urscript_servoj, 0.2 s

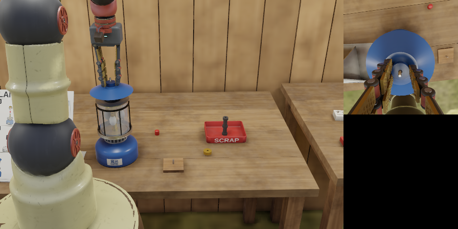R joints 2 11 24 92 0 53 0, 597 -18 301, 0 0 -100, -4 -100 0, 29. Torso joints 247. Base. Camera -600 -268 825, 88 4 -48, 4 -100 -1
servoj([0.0339, 0.1899, 0.4244, 1.6008, -0.0003, 0.9198, 0.0029])
rq_move(198)
set_torso([0.247])
set_base([0.000, 0.000, 0.0000])

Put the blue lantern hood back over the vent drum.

servoj([0.0336, 0.1924, 0.4287, 1.6025, -0.0001, 0.9105, 0.0030])
rq_move(214)
